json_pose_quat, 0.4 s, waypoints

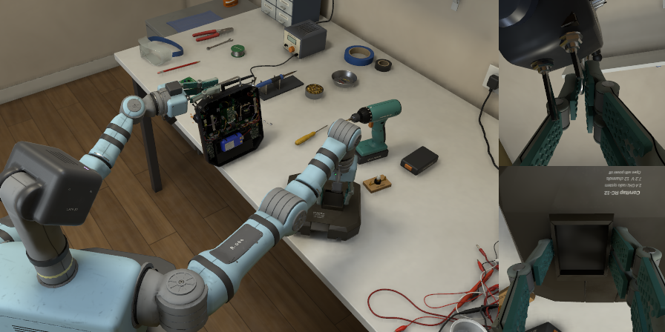R 517 -471 67, 10 0 -100, 1 100 0, 56. L 691 -111 249, 65 -76 -4, 75 64 17, 6. Camera -433 -416 1043, 72 13 -68, 18 -98 0
{"right": {"position": [0.517, -0.471, 0.067], "rotation": [0.049, 0.004, 0.999, -0.001], "gripper": 0.056}, "left": {"position": [0.691, -0.111, 0.249], "rotation": [0.650, 0.355, 0.629, -0.236], "gripper": 0.006}}

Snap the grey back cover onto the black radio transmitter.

{"right": {"position": [0.541, -0.436, 0.097], "rotation": [0.096, -0.057, 0.993, 0.050], "gripper": 0.047}, "left": {"position": [0.694, -0.115, 0.233], "rotation": [0.636, 0.357, 0.640, -0.241], "gripper": 0.000}}
